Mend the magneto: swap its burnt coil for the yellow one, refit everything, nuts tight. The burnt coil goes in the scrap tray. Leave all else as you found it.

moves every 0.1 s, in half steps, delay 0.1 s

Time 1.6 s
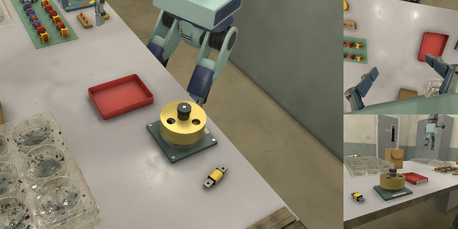C546 R443637478500600500581500442138e503526529

hold
B500501500
B500505500
B500511500
B500516500
B500520500
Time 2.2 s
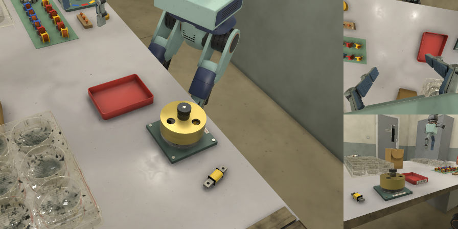C546 R446637477500600500581500442138e506526527

B499525500
B499529500
B500532500
B500533500
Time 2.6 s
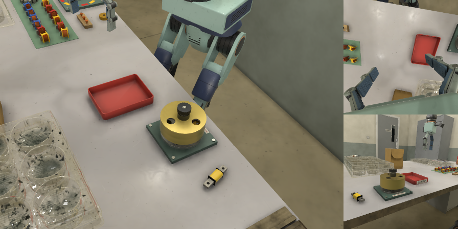C546 R454637471500600500581500442138e513526522

B500535500
B499537500
B499537500
B499536500
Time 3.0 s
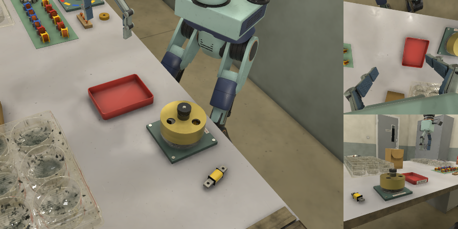C546 R466637463500600500581500442138e525526513

B500534500
B500532500
B500530500
B500525500
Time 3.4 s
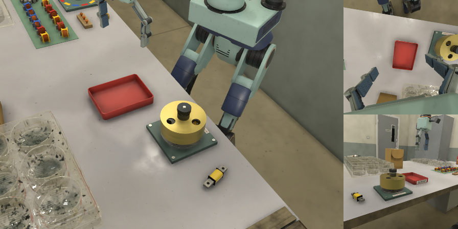C546 R478637454500600500581500442138e538526505

B500521500
B499517500
B499512500
B500507500
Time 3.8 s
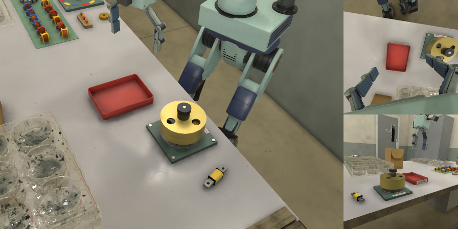C546 R487637448500600500581500442138e546526499

hold
hold
hold
hold
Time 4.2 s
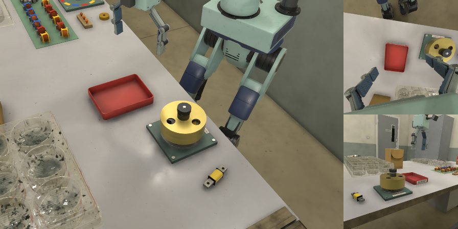C546 R488637447500600500581500442138e547526498

hold
R511504489500528500460
R523508475500562500460
R533510463500588500460
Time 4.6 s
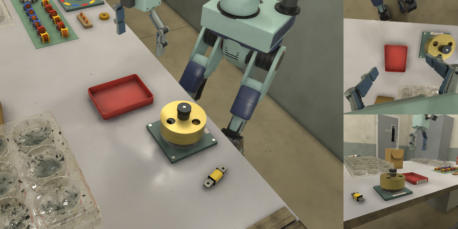C546 R490637445500600500572500430136e548526498

R536512458500604500460
R539512454500612500460
R542514451500616500460
R543514454500616500462
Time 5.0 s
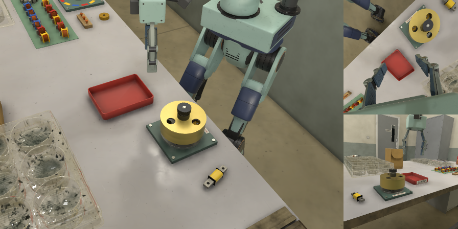C546 R498640436500600500501500400085e551527492

R543514456500616500500
R541514453500618500500
R541512453500616500500
R541512453500616500500
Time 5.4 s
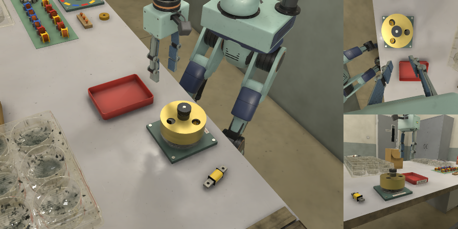C546 R508643425500600501417500444054e557530483

R543514456498616501500
R541514455498612501500
R538512458500606500500
R530510465500586500500e536520466
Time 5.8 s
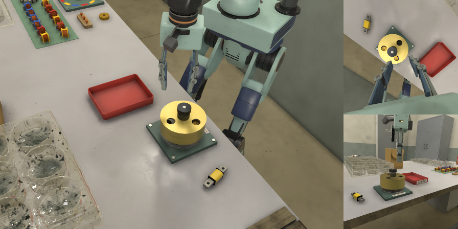C546 R517646415500600500403500525054e565534476

R521508475500560500500e534518474
R511502489498532499500e521510485
R503500497e507502496
R500500500500502500500
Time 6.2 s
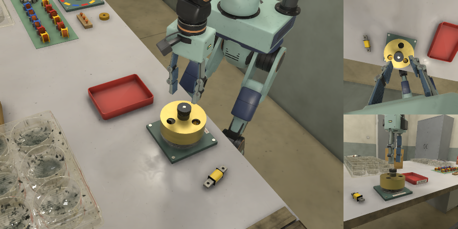C546 R520647412500600500414500551054e570536472

hold
hold
R503514495500492500500
R505530489500488500500
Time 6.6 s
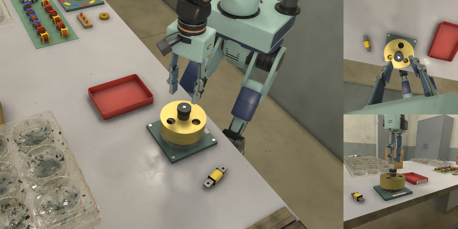C546 R520648411500600500413500550054e570537471

R503540490500492500500
R501538496
R502530501
R500520500
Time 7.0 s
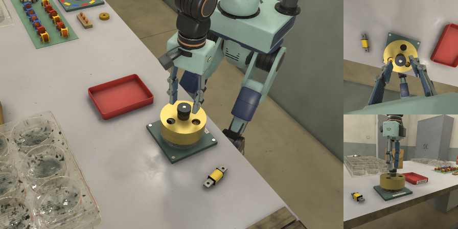C546 R521655410500600500412500547054e569539468

R500510500
hold
hold
R500500500500500500471
hold
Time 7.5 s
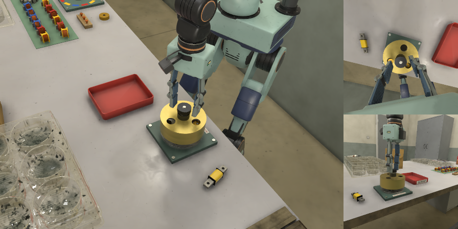C546 R521657410500600500412500547054e569540467

hold
hold
hold
hold
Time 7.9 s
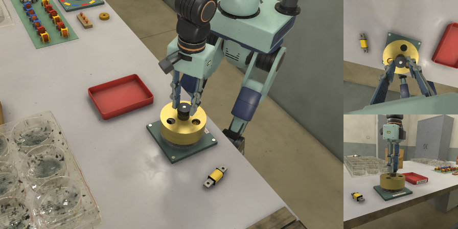C546 R521657410500600500412500547037e569540467

hold
hold
R500500500500452500500
R500500500500402500500
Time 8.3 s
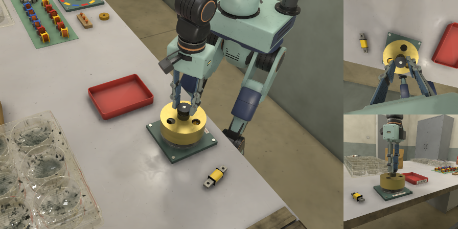C546 R521657410500600500410500543037e569540467

R500500500498382499500
R500500500501382498500
R500500500501382498500
R500500500501384498500
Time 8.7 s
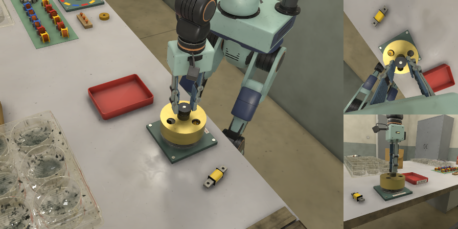C546 R521657410500600500409500459037e563538469

R500500500499386498500
R500500500501384498500
R500500500500384500500
R500500500500384500500
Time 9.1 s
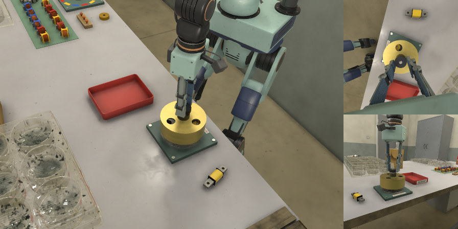C546 R520657410500600500483499401037e555536473

R499500502501386498500
R499500502501386498500
R501500502500384500500
R499500502500382500500
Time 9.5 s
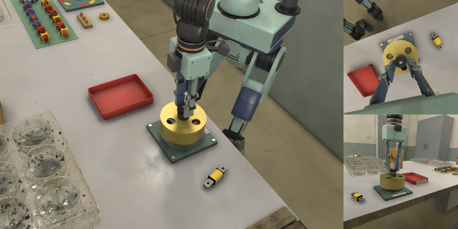C546 R521657410500600499564500423037e549536476

R499500502502382501500
R499500504502384501500
R499500504502386501500
R499500504502384501500
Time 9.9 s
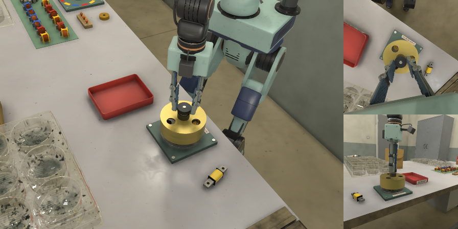C546 R521657409500600499600500490037e545536478

R499500504502386501500
R497500503502384501500
R497500503502384501500
R497500503500384500500
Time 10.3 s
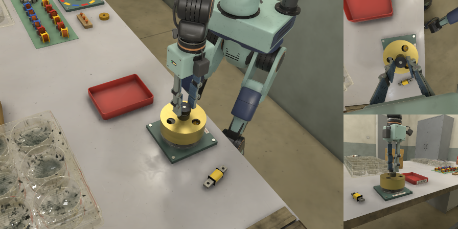C546 R521657409500600500571500570037e539537480

R497500503500384500500
R495500503500384500500
R495500503500384500500
R495500503499384502500
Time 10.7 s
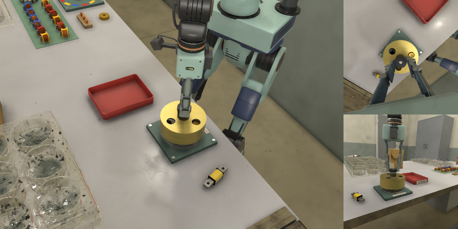C546 R521657410501600500492500600037e532538482

R495500503499384502500
R495500503500384500500
R496500501502386501500
R496502501502392501500
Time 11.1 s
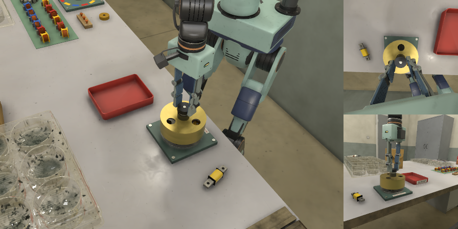C546 R521657410500600500412500548037e523541486

R496502501500434500500
hold
hold
hold
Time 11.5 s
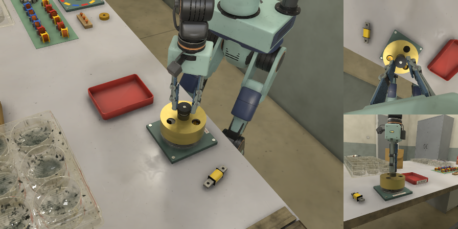C546 R521657410500600500402500520037e521543486

R496502501500500500510
R496502501500500500509
hold
hold
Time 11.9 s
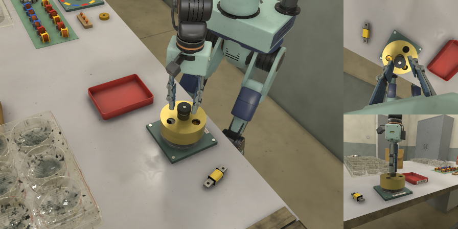C546 R520657410500600499402501520046e520543487

R502500501500528500500
R502498501500574500500
R502498499500604500500
R501498498500616500500
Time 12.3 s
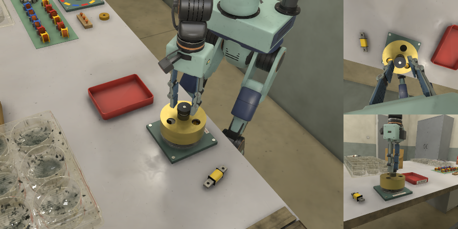C546 R521657410500600499416501554046e523541486

R500498500500614500500
R500500500500614500500
R500500500502616501500
R500500500502616501500
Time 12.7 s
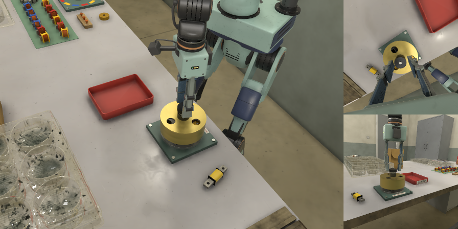C546 R521657410501600500498500600046e532538483

R500498500499616502500
R500500500499618502500
R500500500500614500500
R500500500500614500500
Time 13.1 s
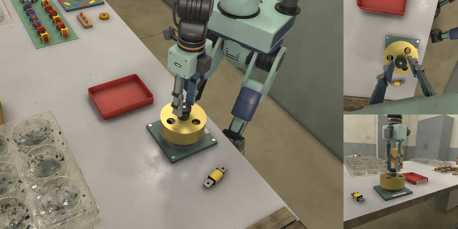C546 R521657410500600500575500566046e539537480

R502498501500616500500
R502500501500616500500
R500500500500616500500
R500500500500616500500
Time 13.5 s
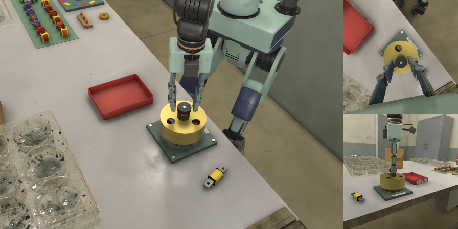C546 R521657410500600500599500485046e545536478

R501500498500616500500
R500500500500614500500
R500500500500616500500
R500500500500614500500
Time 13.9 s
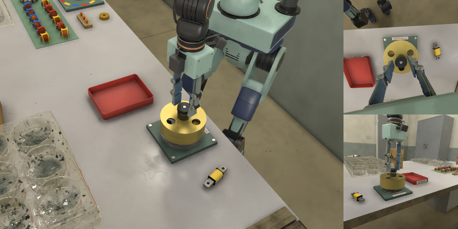C546 R521657410500600500561500420046e549536476

R500500500500616500500
R500500500500616500500
R502500501502616501500
R502500501502614501500
